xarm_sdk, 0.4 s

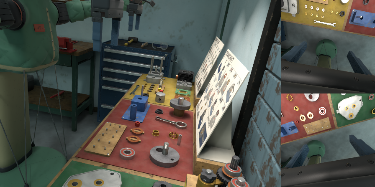R 746 -529 366, 0 0 -100, 0 -100 0, 110. L 635 96 362, 0 0 -100, 0 -100 0, 110. Base. Camera 1007 -1155 475, -22 91 -35, 96 27 11
right.set_servo_cartesian([745.8, -529.3, 365.5, -179.9, 0.1, 0.0])
right.set_gripper_position(850)
left.set_servo_cartesian([635.3, 96.5, 362.0, -179.8, 0.1, 0.1])
left.set_gripper_position(850)
base.move(0.0, 0.0, 0.0)

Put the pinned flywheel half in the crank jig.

right.set_servo_cartesian([746.1, -529.5, 365.2, -179.9, 0.2, 0.0])
left.set_servo_cartesian([635.6, 96.3, 361.7, -179.8, 0.2, 0.1])
base.move(51.7, -56.0, 2.7)
